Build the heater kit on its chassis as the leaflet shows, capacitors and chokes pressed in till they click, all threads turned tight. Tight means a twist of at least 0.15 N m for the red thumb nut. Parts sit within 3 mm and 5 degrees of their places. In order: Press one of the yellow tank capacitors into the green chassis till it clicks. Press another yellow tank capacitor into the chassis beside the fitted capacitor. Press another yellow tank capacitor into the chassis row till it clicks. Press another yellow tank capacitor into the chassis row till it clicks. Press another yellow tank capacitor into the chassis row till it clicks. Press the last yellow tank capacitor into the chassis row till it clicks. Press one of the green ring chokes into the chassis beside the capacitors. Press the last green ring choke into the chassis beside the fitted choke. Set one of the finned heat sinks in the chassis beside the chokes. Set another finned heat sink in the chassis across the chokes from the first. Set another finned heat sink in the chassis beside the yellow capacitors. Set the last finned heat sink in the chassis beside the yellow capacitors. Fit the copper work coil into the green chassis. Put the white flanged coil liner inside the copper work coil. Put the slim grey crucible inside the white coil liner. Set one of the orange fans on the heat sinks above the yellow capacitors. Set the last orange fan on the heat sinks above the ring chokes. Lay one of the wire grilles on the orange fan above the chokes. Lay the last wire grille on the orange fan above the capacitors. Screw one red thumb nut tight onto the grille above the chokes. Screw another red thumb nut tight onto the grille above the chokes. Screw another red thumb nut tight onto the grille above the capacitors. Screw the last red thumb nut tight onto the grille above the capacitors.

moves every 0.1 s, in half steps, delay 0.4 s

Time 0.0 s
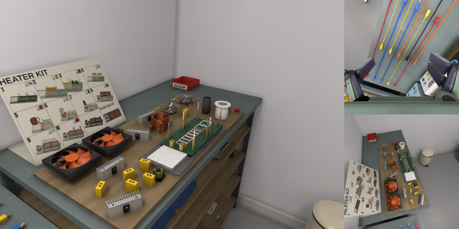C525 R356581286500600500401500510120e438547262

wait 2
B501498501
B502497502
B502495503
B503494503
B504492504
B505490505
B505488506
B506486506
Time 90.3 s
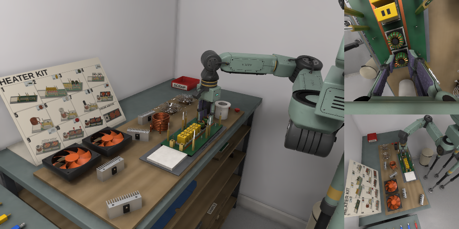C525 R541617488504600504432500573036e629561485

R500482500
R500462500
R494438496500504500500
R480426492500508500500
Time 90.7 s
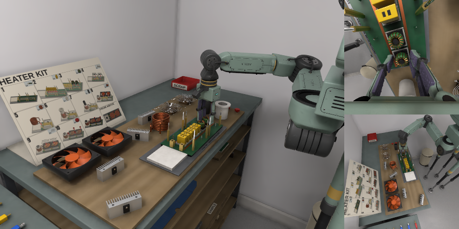C525 R541617488504600503432500573041e629561485

R447430477501518502500
R416444463501530502500
R396464455499538503500
R385478451499544503500e385484511
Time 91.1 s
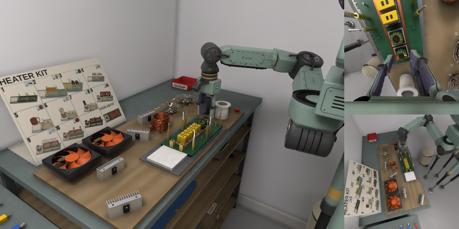C525 R539606487504600503434500575041e626556484

R383492450500544504500e383498510
R384502449500544504500
R383508450500544504500e386500493
R384516449500544504500e383522492
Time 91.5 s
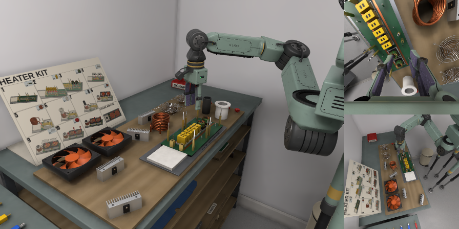C525 R520597479503600502455499589041e607548485

R385526451497542504500e385528487
R391534453497540504500
R405540459500536504500
R424548466502530504500
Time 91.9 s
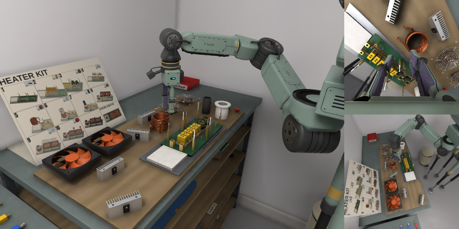C525 R496598468502600501484499599041e582549484

R453546481501518502500
R476538492499508503500
R493520499
hold
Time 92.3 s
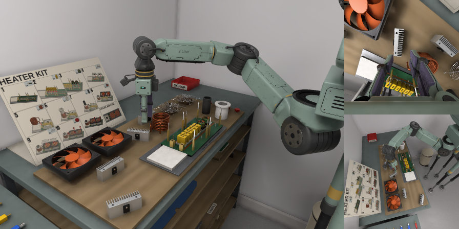C525 R476605459501600500510500600041e563553479

hold
R501514502
R501530502
R501538502
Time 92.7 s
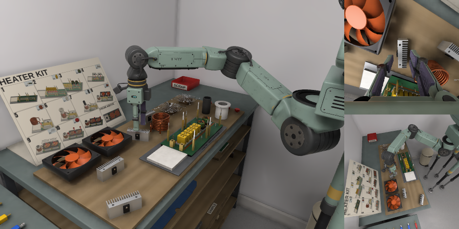C525 R473610458500600500513500599041e561555479

R500532500
R500520500
hold
R500500500
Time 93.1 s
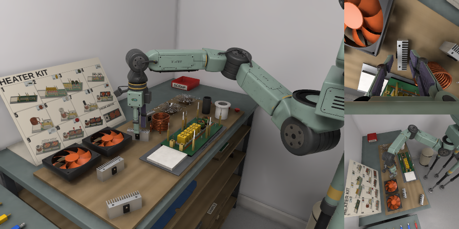C525 R473615458500600500513500599041e561557480

hold
R500500500500500500478
R500500500
hold
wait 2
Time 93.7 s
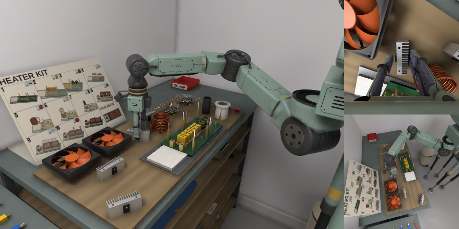C525 R473618458500600500513500599041e561558480

hold
hold
hold
hold
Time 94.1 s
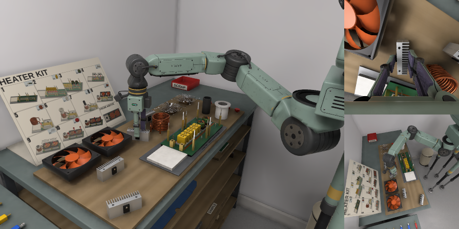C525 R473618458500600500513500599030e561558480

hold
R502482499
R505464502500504500500
R525442506501520502500
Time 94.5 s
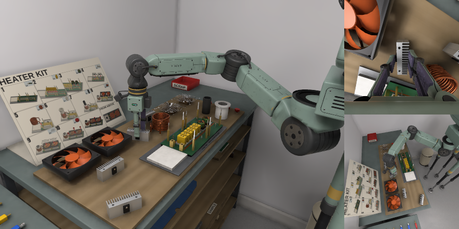C525 R473618458500600500513500599030e561558480

R547432511500538500500
R567430514500552500500e561478517
R579436517499562498500e571484519
R587446520499566498500e584472513
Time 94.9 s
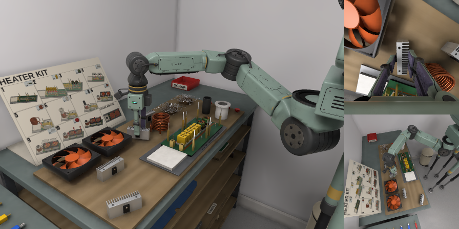C525 R474613458500600500516500599030e563555480

R593450522499570498500e587476511
R595454521499572498500e588490513
R593460522499574498500e589486506
R595464521499574498500e594478497
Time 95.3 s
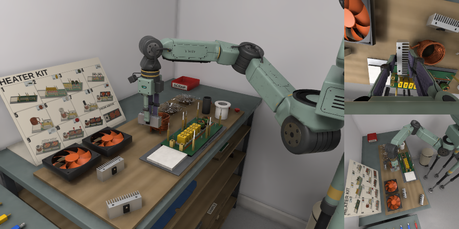C525 R488600461499600500551500586030e578549483

R596468520499574498500e592494498
R595474521499574498500e591500496
R595480523499574498500
R597486522499574498500e601486476
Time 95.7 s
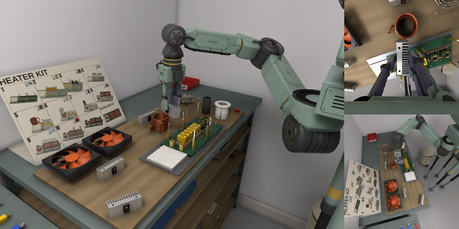C525 R507591466499600500587501550030e597545484

R597496522500576500500e596512483
R593512522500572500500e592524484
R583530520497564499500
R558550514497546499500
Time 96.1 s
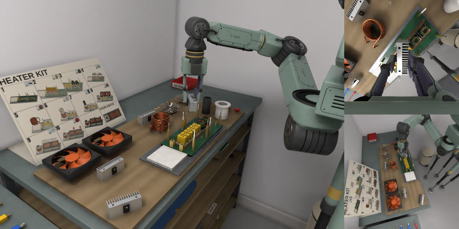C525 R526586470499600501600501500030e617544482

R532566507500528500500
R512570503
R504564500
R500552500
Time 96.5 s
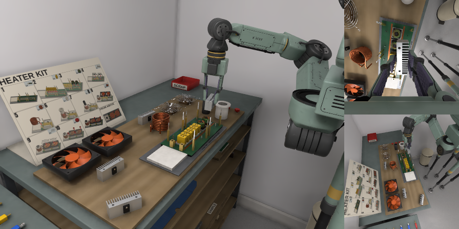C525 R545590475499600500589501454030e634548478

R500540500
R500524500
hold
hold
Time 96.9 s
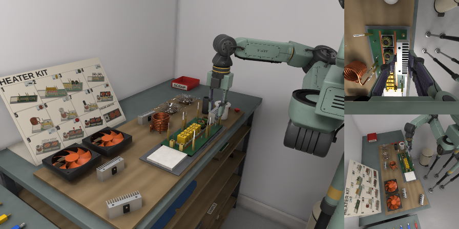C525 R547604475499600501585501447030e637553479

hold
R498506501
R498514501499502498500
R500518500
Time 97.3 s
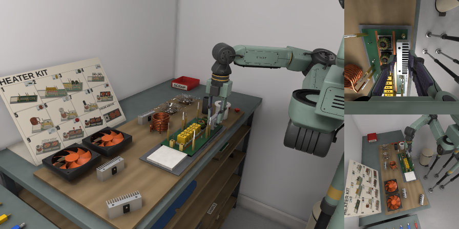C525 R547608475499600501585501447030e638554479

R500518500
R500518500
R500516500
R500510500e502514504
Re502512504
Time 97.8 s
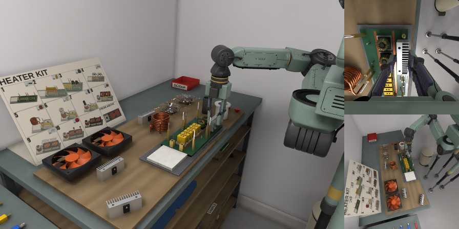C525 R547611475500600500585500447030e637555480

hold
hold
R500500500500500500510
R500500500500500500507
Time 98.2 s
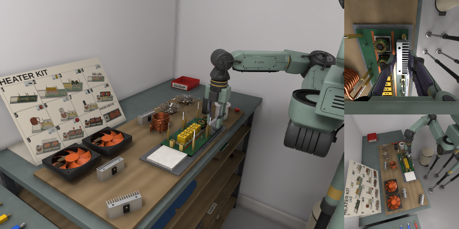C525 R547614475500600500585500447030e637558480

hold
hold
hold
hold
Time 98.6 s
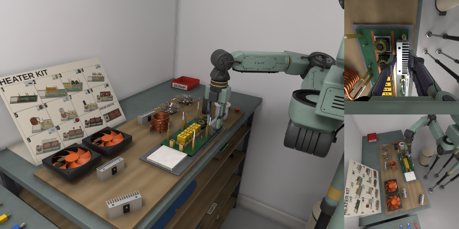C525 R547614475500600500585500447033e637558480

R500484500
R498466501
R493448503
R479440508
R446442517500502500500
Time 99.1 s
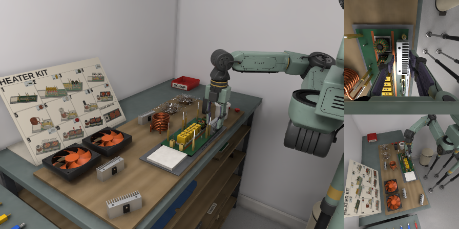C525 R547614475500600500585500447037e637557480

R415450526500504500500
R389464533500504500500
R382478537500504500500
R377488539500506500500
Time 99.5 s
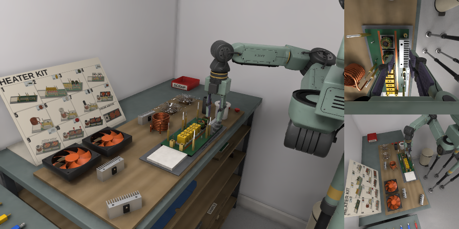C525 R544603476500600500584500446037e632551480

R377496539501506502500e380504513
R372504539501506502500e377514508
R375514540503506501500e376518500
R379526538503506501500
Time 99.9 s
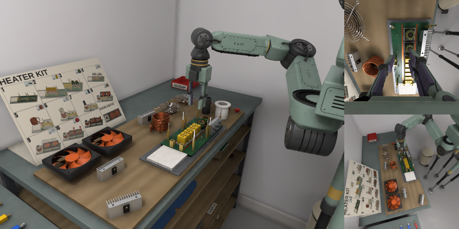C525 R522596483501600499583499444037e608547484

R389536536
R408548531504504503500
R429556523
R460550515
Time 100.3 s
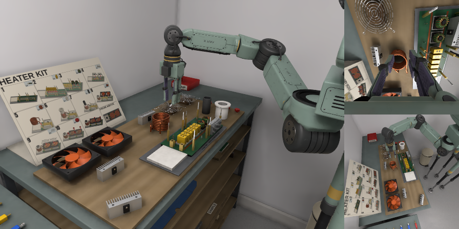C525 R496597491501600499580499440037e582550484

R481540507501502502500
R495522504
hold
hold
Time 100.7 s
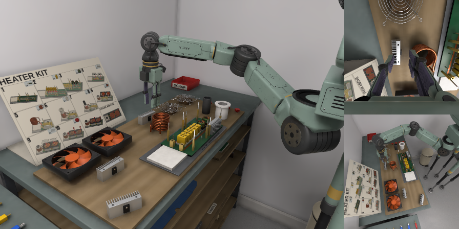C525 R479606496501600500579499439037e567556482

hold
R501514497500500500505
R501530497
R499540498
